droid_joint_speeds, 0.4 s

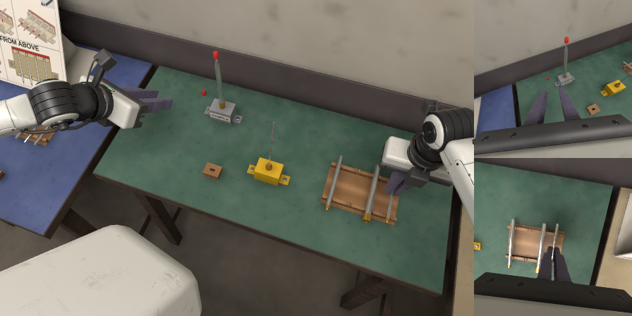R joints 106 42 -105 69 101 -87 28, 579 -323 58, 6 1 -100, -4 -100 -1, 6. L joints 129 56 -118 111 -97 51 -138, 586 215 173, 67 -22 -71, -31 -95 0, 32. Torso joints 204. Camera 174 -123 797, 45 18 -87, 31 -95 -4

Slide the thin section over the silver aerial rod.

[0.20, 0.22, 0.03, 0.58, -0.12, 0.27, 0.30, 0.96, 0.00, 0.00, 0.00, 0.00, 0.00, 0.00, 0.00, 0.75, 0.002]
